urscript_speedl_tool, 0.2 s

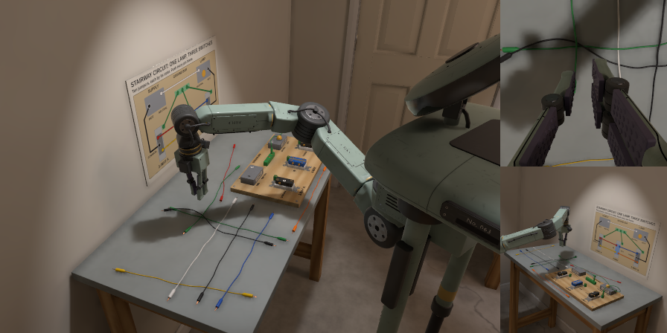R -176 696 964, 4 100 7, 90 0 -44, 17. Base. Camera 823, -1 54 84, 100 2 0

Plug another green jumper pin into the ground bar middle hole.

speedl(in_tool([-0.171, -0.042, 0.113, 0.00, -0.18, 0.44]), a=5)
rq_move(220)
set_base([0.000, 0.000, 0.00])
